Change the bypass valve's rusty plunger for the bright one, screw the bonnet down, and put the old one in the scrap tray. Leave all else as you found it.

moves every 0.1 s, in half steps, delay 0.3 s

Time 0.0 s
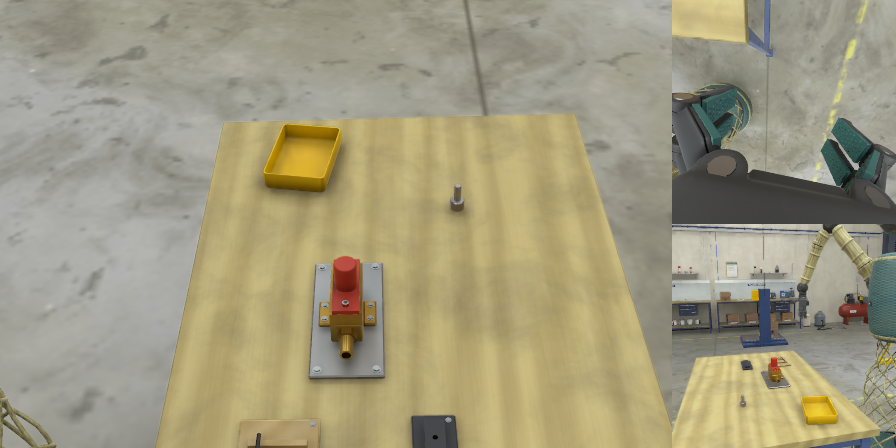C540 R395699332501600500475500403112e358534373

hold
B501500503
B502500510
R502500501 B503500521
R503500502 B505500532
B507500541
R505500504 B509500549
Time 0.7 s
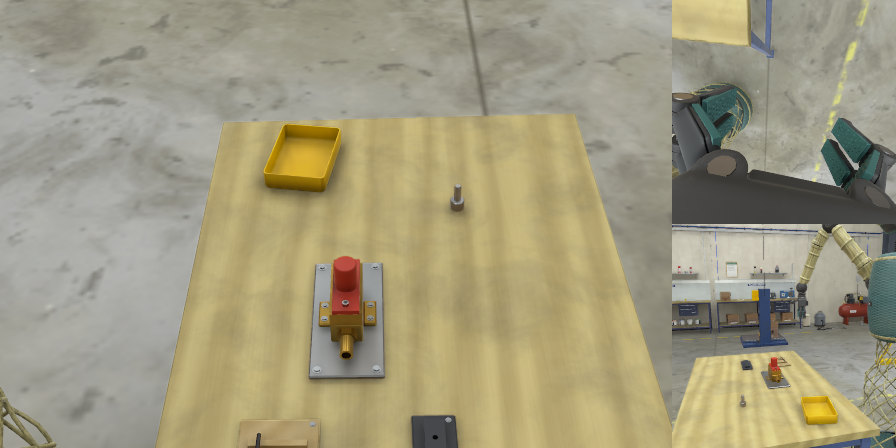C540 R398699334501600500477500403112e359534374

B510501557
B511501565
R502498504 B512501569
B513501573
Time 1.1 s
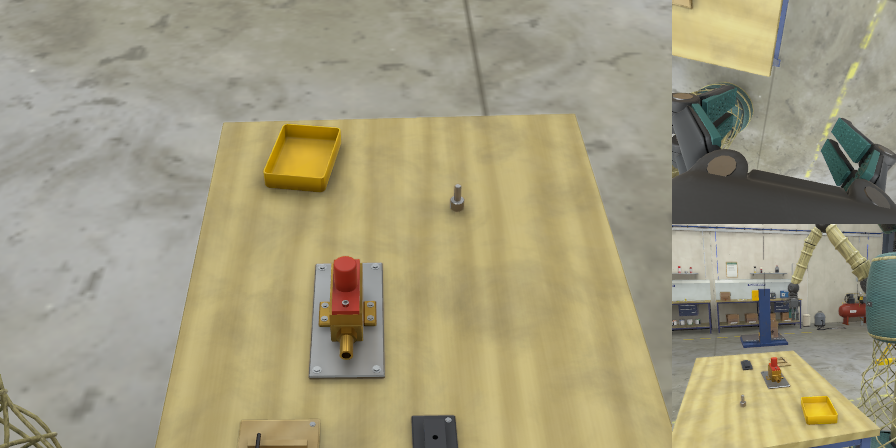C540 R421699349501600500491500400112e375535383

B513501576
B514501578
B514501577
B513501576
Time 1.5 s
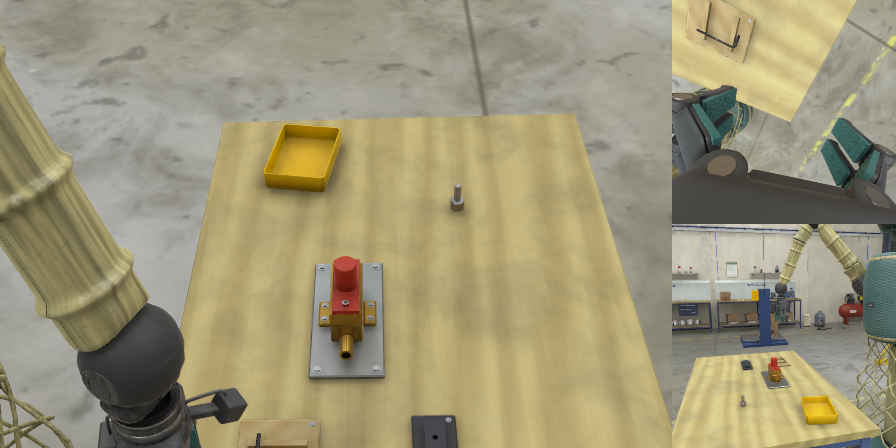C540 R453699381500600500513500401112e400535403

B513501574
B512501570
B511501564
B510501556
